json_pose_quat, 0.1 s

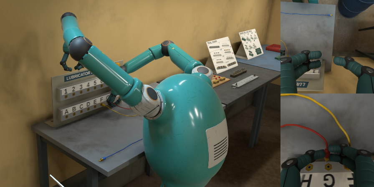R 547 -116 61, 24 1 -97, -3 100 0, 5, tips 0 -12 129, 12 10 130, -12 10 131. L 439 268 386, -13 1 -99, 1 100 1, 24, tips 0 22 129, 12 -20 130, -12 -20 130. Base. Camera -756 1201 861, 60 -72 -36, -75 -65 5
{"right": {"position": [0.547, -0.116, 0.061], "rotation": [0.122, -0.013, 0.992, 0.002], "gripper": 0.005, "thumb": [0.000, -0.012, 0.129], "index": [0.012, 0.010, 0.130], "middle": [-0.012, 0.010, 0.131]}, "left": {"position": [0.439, 0.268, 0.386], "rotation": [0.067, -0.003, -0.998, -0.004], "gripper": 0.024, "thumb": [0.000, 0.022, 0.129], "index": [0.012, -0.020, 0.130], "middle": [-0.012, -0.020, 0.130]}, "base": [0.000, 0.000, 0.000]}

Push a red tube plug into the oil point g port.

{"right": {"position": [0.564, -0.115, 0.059], "rotation": [0.119, -0.029, 0.992, 0.004], "gripper": 0.000, "thumb": [0.000, 0.003, 0.120], "index": [0.012, -0.001, 0.124], "middle": [-0.012, -0.002, 0.124]}, "left": {"position": [0.439, 0.268, 0.385], "middle": [-0.012, -0.019, 0.130]}}
